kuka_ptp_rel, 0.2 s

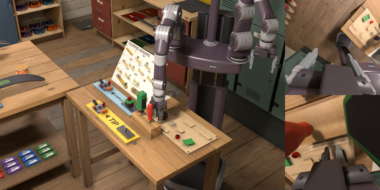R joints -4 36 63 78 3 4 36, 354 -167 51, -1 0 -100, -58 -81 0, 22. L joints 37 -5 -2 135 0 52 -37, 249 334 429, 0 0 -100, 0 -100 0, 94. Torso joints 899. Base. Camera 2002 431 1346, -77 -33 -55, -39 92 0

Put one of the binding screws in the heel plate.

R: PTP_REL {A1 0.22, A2 0.95, A3 0.90, A4 -1.97, A5 0.58, A6 0.14, A7 -0.40}
L: PTP_REL {A1 -0.05, A2 0.07, A3 -0.26, A4 -0.01, A5 -0.01, A6 0.21, A7 0.06}
SET_torso({t1 -0.9})
